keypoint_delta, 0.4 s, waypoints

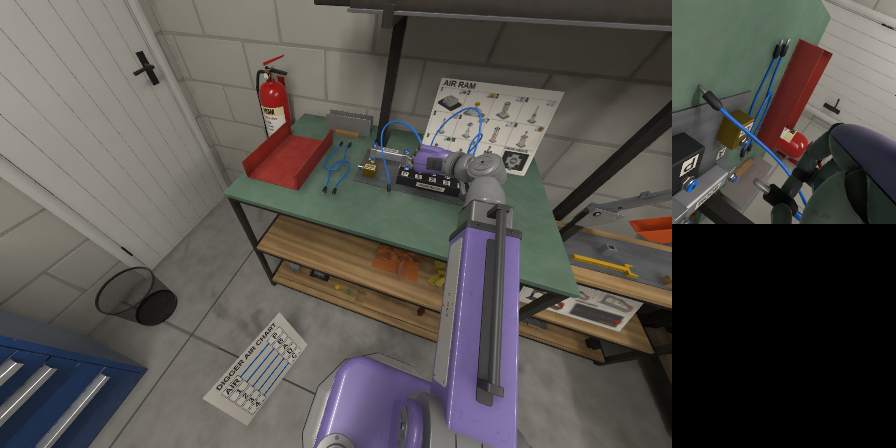R 270 408 615, 17 31 94, -98 14 13, 0, tips 18 36 104, 19 58 104, 7 32 69, -8 29 63, -17 31 56. Base. Head 20 50. Camera 1396, 0 77 64, 100 0 0

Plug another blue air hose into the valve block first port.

R505559552550473487543469500t502518486i504482487m500500500r499500499l501500501 B500500500
